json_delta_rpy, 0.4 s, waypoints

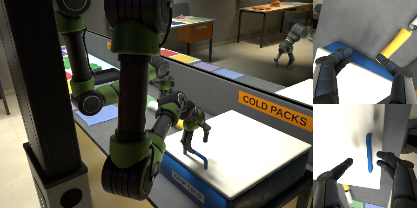R 381 -95 1044, 21 0 -98, -98 0 -21, 55, tips 0 -37 145, 12 35 146, -12 36 147. L 490 245 1054, 1 0 -100, 89 45 1, 55, tips 0 37 145, 12 -36 146, -12 -35 146. Base. Camera -255 -760 1644, 51 75 -42, 82 -58 -4

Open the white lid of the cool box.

{"right": {"position": {"x": -11.2, "y": -0.1, "z": -1.4}, "thumb": {"thumb_x": 0.0, "thumb_y": -0.9, "thumb_z": 0.2}, "index": {"index_x": 0.0, "index_y": 0.0, "index_z": 0.2}, "middle": {"middle_x": 0.0, "middle_y": -0.1, "middle_z": 0.1}}, "left": {"position": {"x": -8.1, "y": 5.8, "z": -0.4}, "rotation": {"roll": 0.0, "pitch": 0.4, "yaw": 1.0}, "thumb": {"thumb_x": 0.0, "thumb_y": 0.2, "thumb_z": -0.3}, "index": {"index_x": 0.0, "index_y": -0.4, "index_z": 0.0}, "middle": {"middle_x": 0.0, "middle_y": 0.0, "middle_z": 0.2}}, "base": {"forward": 0.0, "left": -0.1, "turn_left": 0.0}}
